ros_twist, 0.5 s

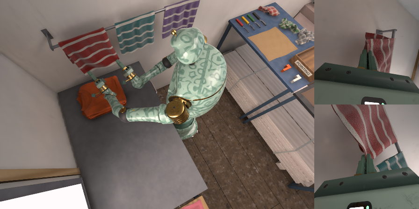R 545 -61 1079, 79 -32 53, -49 20 85, 3. L 697 78 1069, 75 -39 54, -47 26 84, 3. Base. Camera 86 520 1996, 10 -36 -93, -96 -29 1

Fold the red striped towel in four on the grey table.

right_twist: {linear: {x: -0.023, y: -0.005, z: 0.049}, angular: {x: 0.04, y: 0.23, z: 0.45}}
right_gripper: {position: 0.001}
left_twist: {linear: {x: -0.035, y: 0.026, z: 0.056}, angular: {x: 0.12, y: 0.21, z: -0.06}}
left_gripper: {position: 0.000}
cmd_vel: {linear: {x: 0.000, y: 0.000}, angular: {z: 0.000}}
